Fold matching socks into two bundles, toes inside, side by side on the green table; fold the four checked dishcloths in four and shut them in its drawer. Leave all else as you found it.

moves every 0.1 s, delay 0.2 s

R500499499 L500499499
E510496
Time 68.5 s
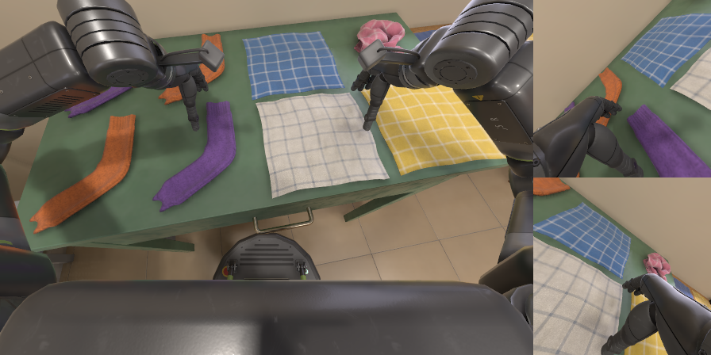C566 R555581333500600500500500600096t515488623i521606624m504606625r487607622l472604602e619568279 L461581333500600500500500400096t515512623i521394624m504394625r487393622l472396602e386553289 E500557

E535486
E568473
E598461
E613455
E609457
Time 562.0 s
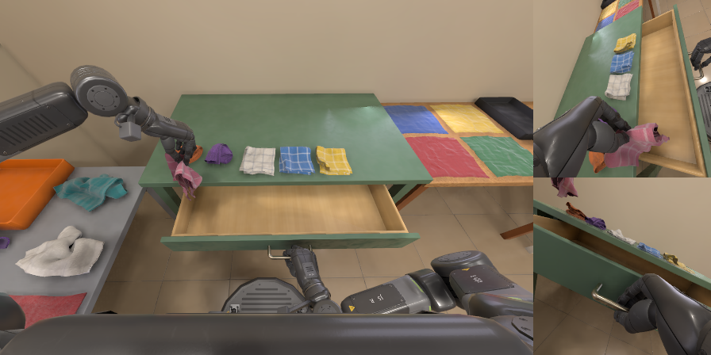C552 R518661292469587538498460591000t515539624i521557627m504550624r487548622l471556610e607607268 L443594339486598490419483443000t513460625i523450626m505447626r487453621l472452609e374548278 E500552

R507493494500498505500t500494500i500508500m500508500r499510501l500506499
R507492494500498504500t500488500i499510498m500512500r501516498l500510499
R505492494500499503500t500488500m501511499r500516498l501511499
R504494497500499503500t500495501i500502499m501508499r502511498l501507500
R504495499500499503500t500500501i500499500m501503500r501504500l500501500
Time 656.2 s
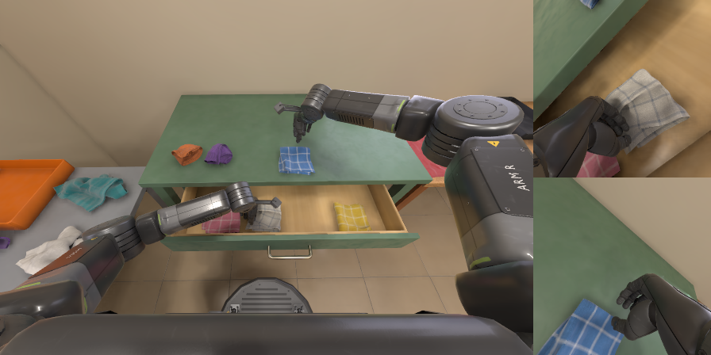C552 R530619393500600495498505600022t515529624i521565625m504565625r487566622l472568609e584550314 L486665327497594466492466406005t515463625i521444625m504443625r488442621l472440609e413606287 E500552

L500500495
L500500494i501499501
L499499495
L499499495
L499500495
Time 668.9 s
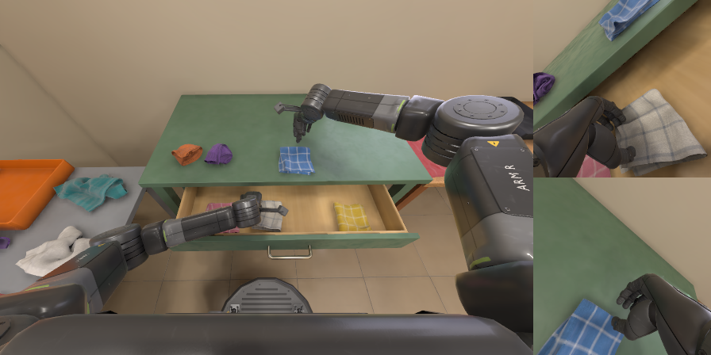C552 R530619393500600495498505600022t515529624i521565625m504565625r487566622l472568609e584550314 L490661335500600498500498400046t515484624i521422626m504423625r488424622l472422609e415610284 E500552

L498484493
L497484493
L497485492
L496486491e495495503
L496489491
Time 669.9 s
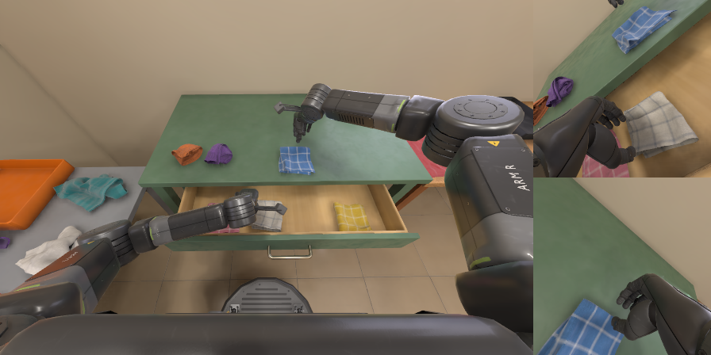C552 R530618393500600495498505600022t515529624i521565625m504565625r487566622l472568609e584550314 L488650329500600498500498400046t515484624i521422626m504423625r488422622l472420609e411607285 E500552

hold
R499501499499500500500t500496500i500504500m500504500r500504500l500504500 L497489499
R499503499498500500500 L493478499
R499505499497500500500 L489471500
R500505499497500500500 L487470499
R499505499497500500500 L485470500501500500500
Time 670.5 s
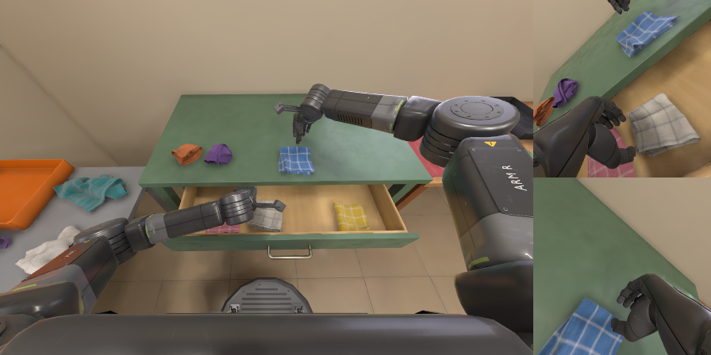C552 R530620392500600491498509600029t515525624i521569625m504569625r487570622l472572609e583551315 L485641329500600498500498400046t515484624i521422626m504423625r488422622l472420609e409605286 E500552

R499505499497500500500 L483472501
R499505499497500500500 L480476501
R500504499497500500500 L477478502e481484499
R500504499 L474479502e477482497
R499504499498500500500 L472480503e476482494
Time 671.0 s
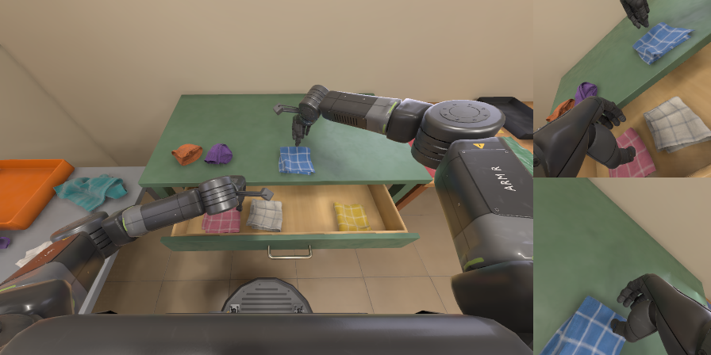C552 R530623392500599486498514599029t515525624i521569625m504569625r487570622l472572609e580553315 L476630330500600499500499400046t515484624i521422626m504423625r488422622l472420609e401599286 E500552

R499505498498500500500 L469480503e474482490
R500504499497500500500 L467481504e473480488
R500504499 L465483504501500501500e472479485
R499503499498500500500 L464484505
R500503499 L462485505
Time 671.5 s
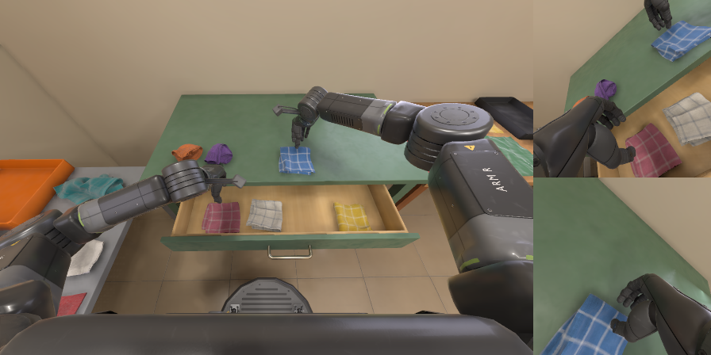C552 R529626392500598482498518598029t515525624i521569625m504569625r487570622l472572609e578554316 L460621332500600499500499400046t515484624i521422626m504423625r488422622l472420609e388589281 E500552

R500503499499500500500 L461487505
R500502499499500500500 L460490506
R500501499499500500500 L461491506
R501501499499500500500 L463493506
R501501499 L464495505
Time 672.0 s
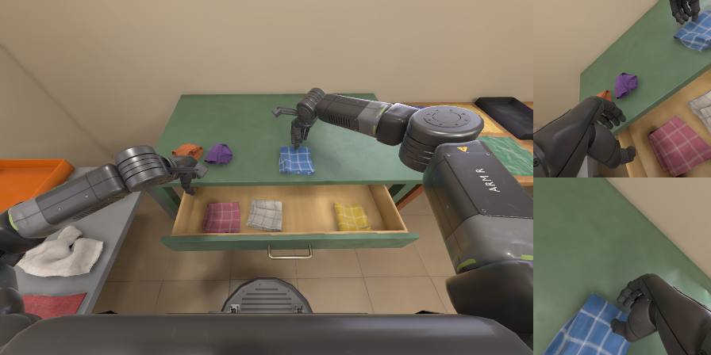C552 R529627392500598480498520598029t515525624i521569625m504569625r487570622l472572609e577556316 L441615336500600500500500400046t515484624i521422626m504423625r488422622l472420609e374577269 E500552

R500500499 L466497505501500500500
R500500499 L470497504
L482498502
hold
L501499500
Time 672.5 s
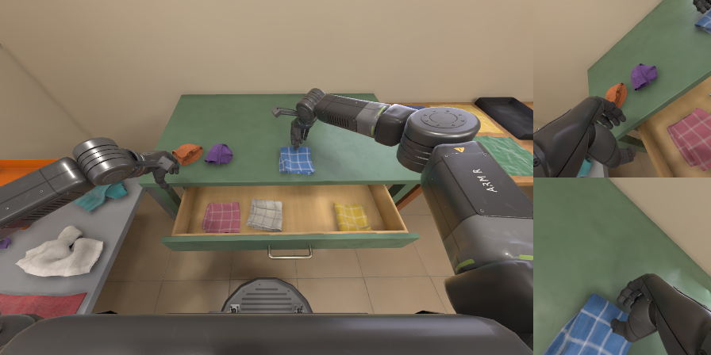C552 R529628392500598479498521598029t515525624i521569625m504569625r487570622l472572609e576556317 L425614338500600500500500400046t515484624i521422626m504423625r488422622l472420609e368568258 E500552

hold
hold
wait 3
L502498498
hold
hold
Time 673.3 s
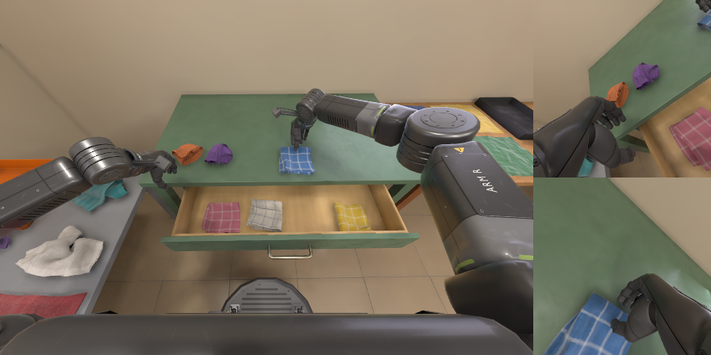C552 R529628392500598479498521598029t515525624i521569625m504569625r487570622l472572609e576556317 L425614338500600500500500400046t515484624i521422626m504423625r488422622l472420609e368568258 E500552

hold
R502502499
R502508498
R502512498
R502512498
R501509499
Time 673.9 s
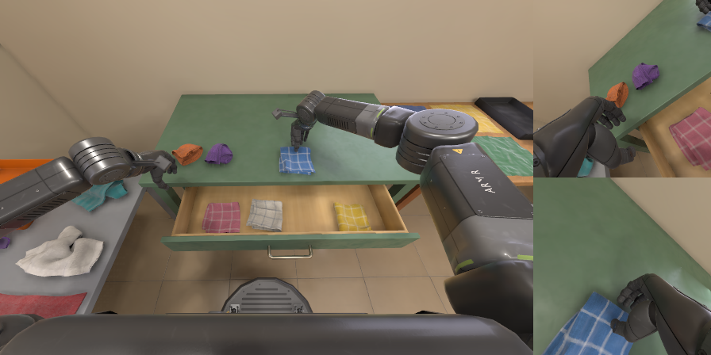C552 R529631392500598479498521598029t515525624i521569625m504569625r487570622l472572609e576558316 L425613338500600500500500400046t515484624i521422626m504423625r488422622l472420609e368568258 E500552

R501505499
R501503498
R501502498
L501499500
Ri501502501
hold
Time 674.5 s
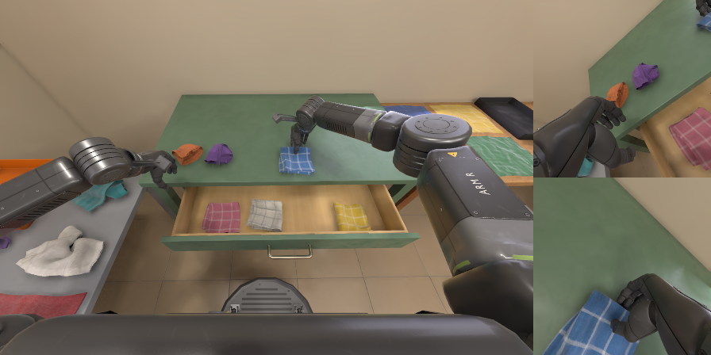C552 R530633392500598480498520598029t515525624i521568625m504569625r487570622l472572609e576559317 L425613338500600500500500400046t515484624i521422626m504423625r488422622l472420609e368568259 E500552

L501499499
hold
Ri500503500
hold
Rt500503500i500499500m500497500r500497500l500497500
R500501497t500505500i500497501m500495500r500494500l500495500
R500501496t500505500l500494500
Rt500505500i500496500m500495500r500494500l500495500
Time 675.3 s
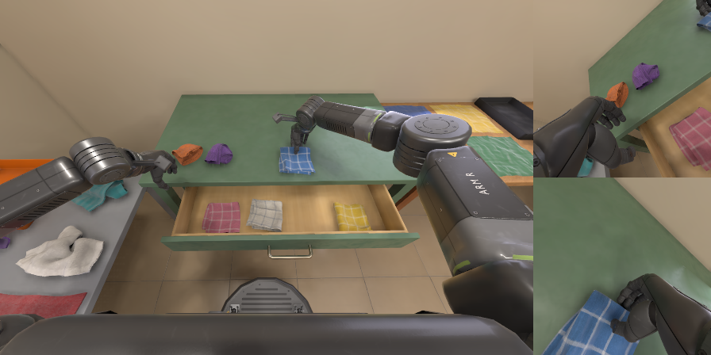C552 R530633392500598480498520598026t515526624i521568625m504567625r487568622l472571609e576559316 L425614338500600500500500400046t515484624i521422626m504423625r488422622l472420609e368568258 E500552

R501501496t500504500i500494500m500495500r500494500l500495500
R502501496t500505500i500494500m500495500r500494500l500495500
R502500496t500505500i500495500m500495500r500494500l500495500
R501500496t500505500i500494500m500495500r500494500l500495500
R501500497t500505500i500495500m500495500r500494500l500496500
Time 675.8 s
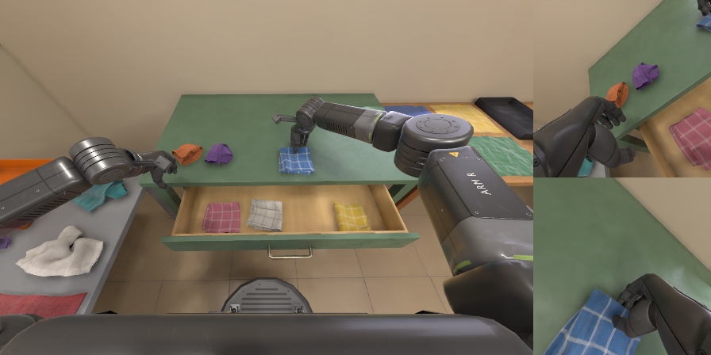C552 R530634391500598480498520598011t515533625i521560626m504560625r487559622l472562609e577559316 L425614338500600500500500400046t515484624i521422626m504423625r488422622l472420609e368568258 E500552

R501500497t500505500i500494500m500495500r500494499l500496500
R501500497t500506500i500494500m500495500r500494499l500495500
R501501497t500507500i500493499m500494500r501495500l500495500
R501501497t500504499i500492498m500493499l500495500
Rt500508497i500495498m500497498l500495500
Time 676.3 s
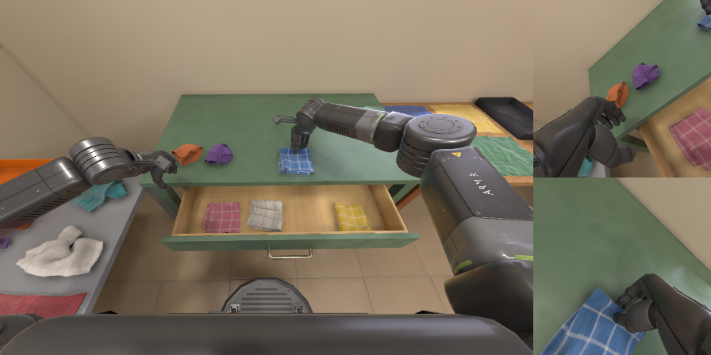C552 R529634390500598480498520598003t515536626i521554627m504554626r487549621l472555609e578559316 L425614338500600500500500400046t515484624i521422626m504423625r488422622l472420609e368568258 E500552

Rt501520493i499489496m501494496
Rt503532488i498485494m501492496
Rt504539483i497482492m501489495
hold
hold
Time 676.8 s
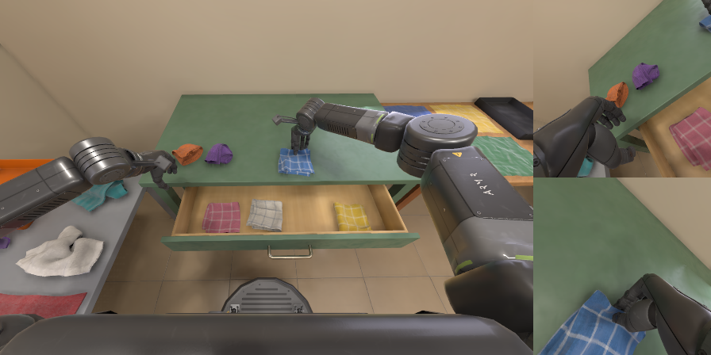C552 R529634390500598479498521598000t515536626i523550626m504552626r488547622l472549609e578559316 L425614338500600500500500400046t515484624i521422626m504423625r488422622l472420609e368568259 E500552

hold
R501496499
R501489498499501499500
R502484498
R501481498
R501481497501500500500
R500481496
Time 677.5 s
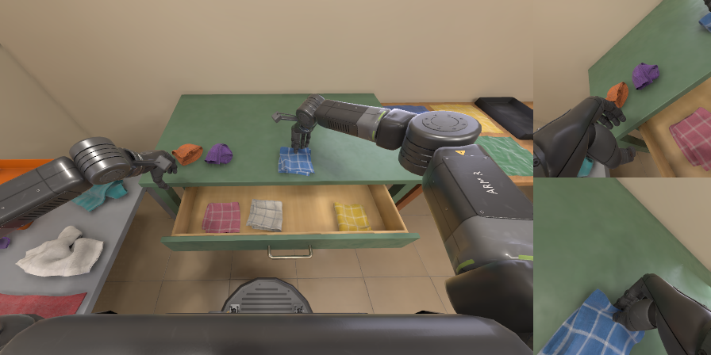C552 R530630389501598478499522598000t515536626i523551626m504552626r488547622l472549609e579556316 L425614338500600500500500400046t515484624i521422626m504423625r488422622l472420609e368568258 E500552

R501480493502500500500
R501479492
R501480490502500501500
R501479489503500501500e511485497
R502480487503500500500
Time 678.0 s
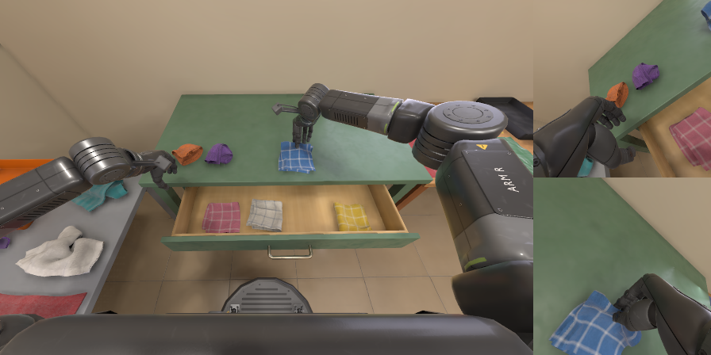C552 R529619386501598481499519598000t515536626i523551626m504552626r488547622l472549609e584551315 L425614338500600500500500400046t515484624i521422626m504423625r488422622l472420609e368568258 E500552

R501479486503500500500
R501480484504500500500
R501479482505500500500
R501479480505500500500
R501481480504500500500
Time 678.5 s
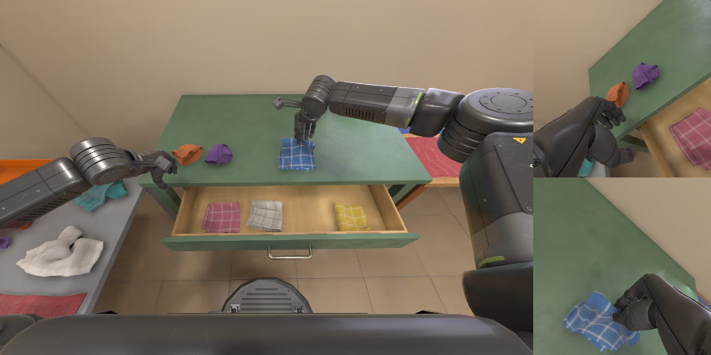C552 R530610380501599488499512599000t515536626i523551626m504552626r488547622l472549609e591544311 L425614338500600500500500400046t515484624i521422626m504423625r488422622l472420609e368568258 E500552

R502484479504499500500
R504488479503498501500
R506490478503496501500e518493488
R509491477502492501500e520493486
R511492475502488500500
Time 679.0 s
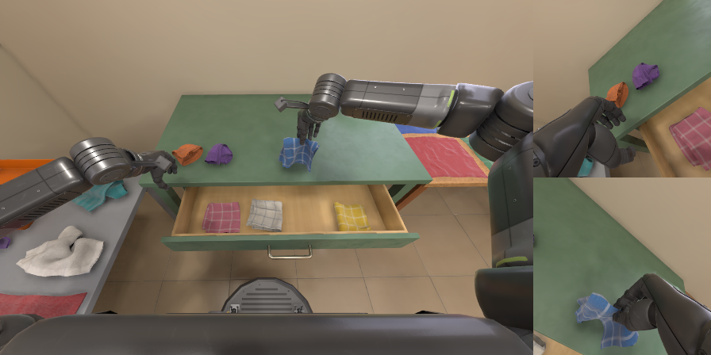C552 R530603371500600495497505600000t515536626i523551626m504552627r488547622l472549609e599540307 L425614338500600500500500400046t515484624i521422626m504423625r488422622l472420609e368569258 E500552

R513493475502484500500
R515494476502482500500
R516495477501481501500
R516496480501481501500t503537483
R516497482501483500500
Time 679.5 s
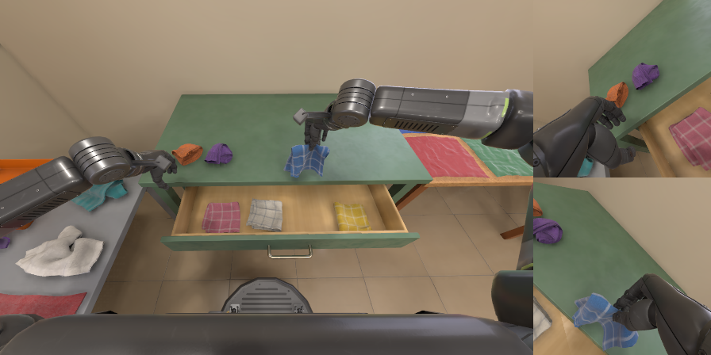C552 R536599359501600499473501596000t516537626i523551626m504552627r488547622l472549609e613539296 L425613338500600500500500400046t515484624i521422626m504423625r488422622l472420609e368568259 E500552

R516498484500484500500
R516499484500484500500
R516500486500484500500
R516500486500485500500e514500480
R516500487499485500500t503537483
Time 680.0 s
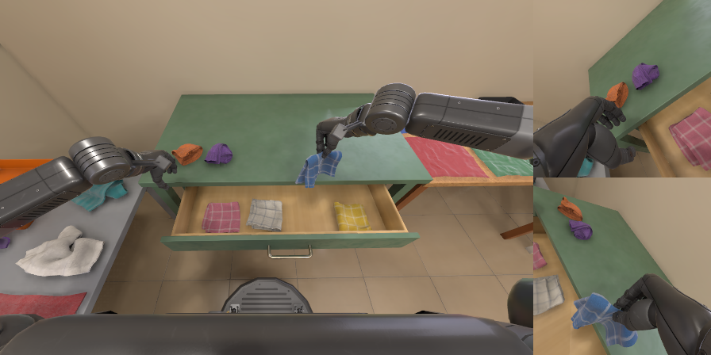C552 R545598350500600501443500582000t516537626i523552626m504553627r488547622l472549609e623541285 L425613338500600500500500400046t515484624i521422626m504423625r488422622l472420609e367568259 E500552

R517500487500485500500
R517501488500485500500
R517500488500485500500
R517500489499485500500
R517500490499485500500
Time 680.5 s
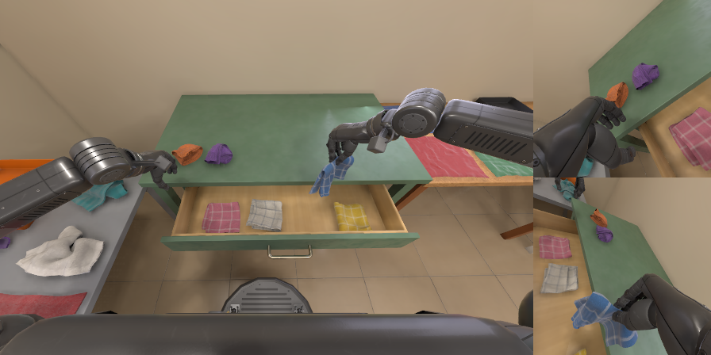C552 R552599344500600501426500567000t516537626i523552626m504553627r488547622l472549609e628543276 L425614338500600500500500400046t515484624i521422626m504423625r488422622l472420609e367568259 E500552

R517500490500485500500
R518501490500485500500
R517501491500486500500i496480491
R517501491500486500500
R518503491500485499500
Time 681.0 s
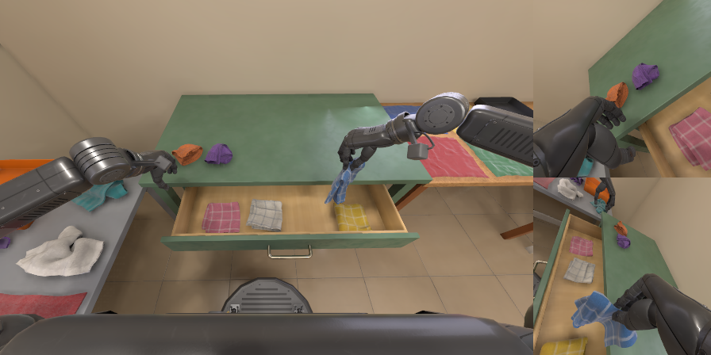C552 R561599339500600500411500546000t517537626i523552626m504553627r488547622l472549609e631546270 L425614338500600500500500400046t515484624i521422626m504423625r488422622l472420609e367568259 E500552

R519504490500484499500
R519507491500484500500
R518509491500485500500
R517511492500486500500
R516512493500488500500
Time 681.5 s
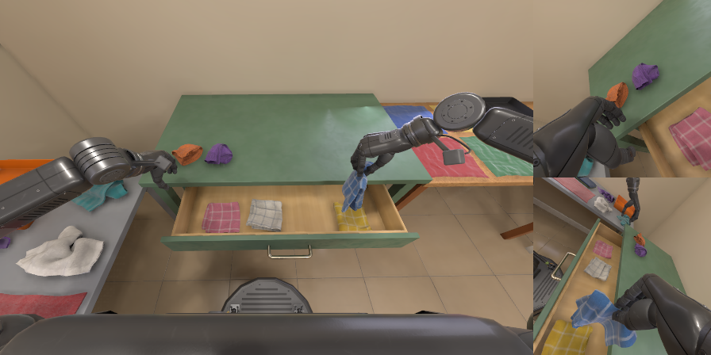C552 R570602335500600500402500520000t517537626i522552626m504553627r488547622l472549609e633548266 L425614338500600500500500400046t515484624i521422626m504423625r488422622l472420609e367568259 E500552

R514512495500490500500
R511512496499493499500
R508513498499495499500e500499501
R506514499500497499500
R505515499500498500500
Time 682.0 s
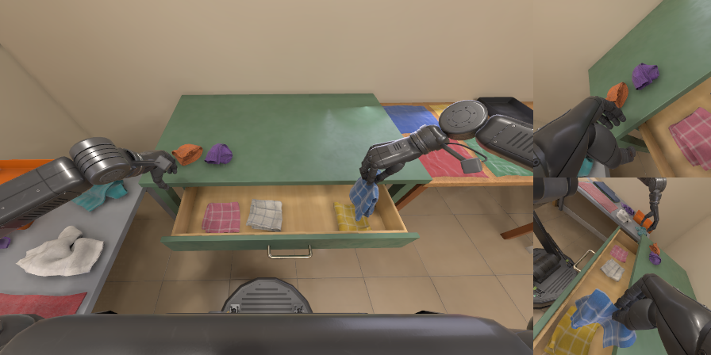C552 R577608332500600500400500503000t517538626i522553626m504552627r488547622l472549609e633550266 L425613338500600500500500400046t515484624i521422626m504423625r488422622l472420609e367569259 E500552

R505516499500498500500
R503516499
R502515500
R501509500
hold
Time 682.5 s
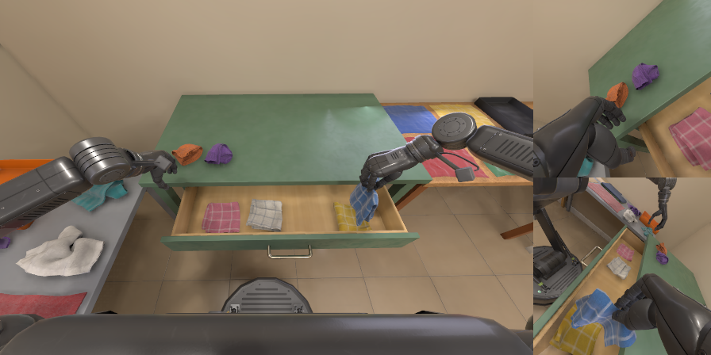C552 R579617331500600500400500499000t517538626i522553626m504552627r488547622l472549609e632551267 L425613338500600500500500400046t515484624i521422626m504423625r488422622l472420609e367568259 E500552

hold
hold
R500499500
hold
hold
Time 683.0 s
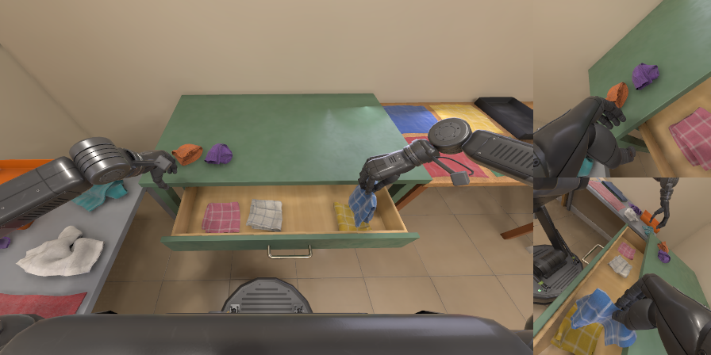C552 R580618331500600500400500499000t517538626i522553626m504552627r488547622l472549609e632551267 L425613338500600500500500400046t515484624i521422626m504423625r488422622l472420609e367568259 E500552

R500499499500499500500
hold
hold
hold
hold
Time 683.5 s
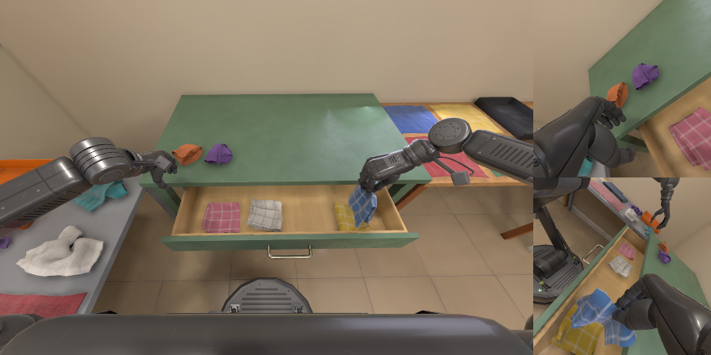C552 R580618331500600500400500499000t517538626i522553626m504552627r488547622l472549609e632551267 L425613338500600500500500400046t515484624i521422626m504423625r488422622l472420609e367568259 E500552

hold
hold
hold
hold
R499504501
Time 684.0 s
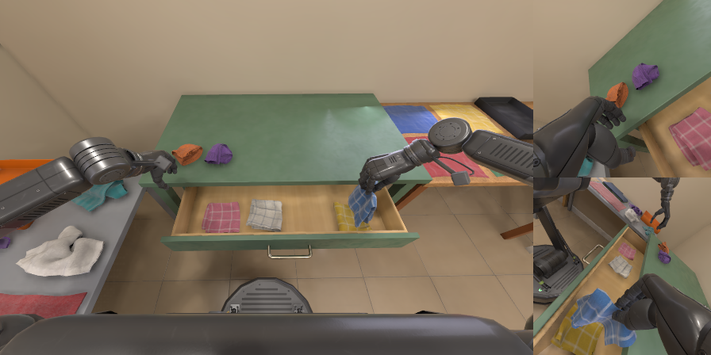C552 R580618331500600500400500499000t517538626i522553626m504552627r488547622l472549609e632551267 L425613338500600500500500400046t515484624i521422626m504423625r488422622l472420609e367568259 E500552

R499508502
R499511503
R499511503
R497511502
R496510502
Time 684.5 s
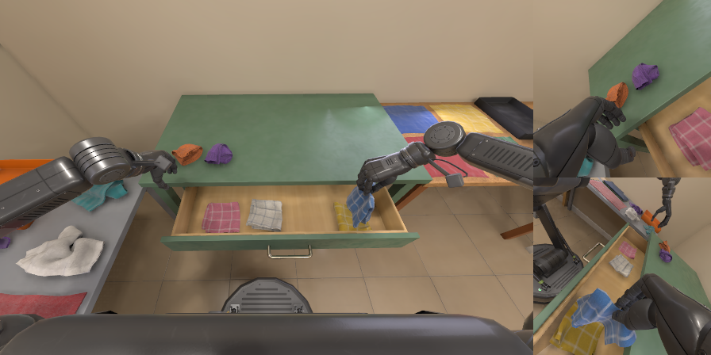C552 R579622332500600500400500499000t517538626i522553626m504552627r488547622l472549609e632553269 L425613338500600500500500400046t515484624i521422626m504423625r488422622l472420609e367568259 E500552

R496510502
R495510502
R494510501
R492510500
R490508501
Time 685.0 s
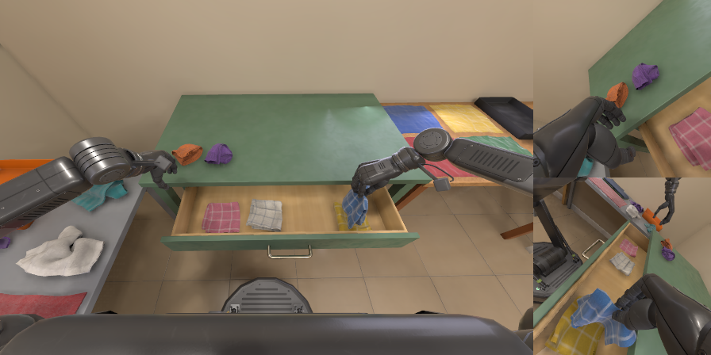C552 R577628333500600500400500499000t517538626i522553626m504552627r488547622l472549609e630555271 L425613338500600500500500400046t515484624i521422626m504423625r488422622l472420609e367568259 E500552

R487508501501499499500e496499509
R485508500500499498500
R485508500500500498500
R485508500500500498500
R486509500500500497500
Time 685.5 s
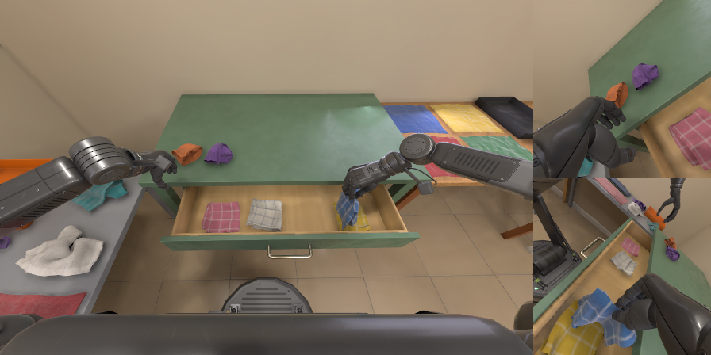C552 R570633334503600500400503498000t517538626i522553626m504552627r488547622l472549609e628555276 L425613338500600500500500400046t515484624i521422626m504423625r488422622l472420609e367568259 E500552

R486509500501500497500
R485509500500500497500
R485509499500500497500
R485509499500500497500
R485509500501500497500
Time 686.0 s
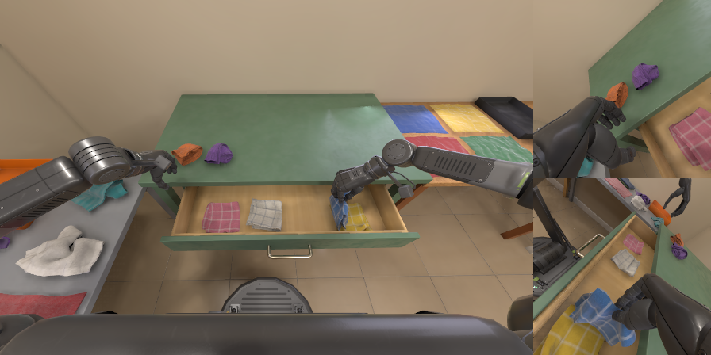C552 R563638334508600500400508498000t517538626i522553626m504552627r488547622l472549609e625556281 L425613338500600500500500400046t515484624i521422626m504423625r488422622l472420609e367568259 E500552

R485510500500500496500
R486510499500500496500
R486510499500500496500
R486510499501500496500
R487511500501500496500e488498515
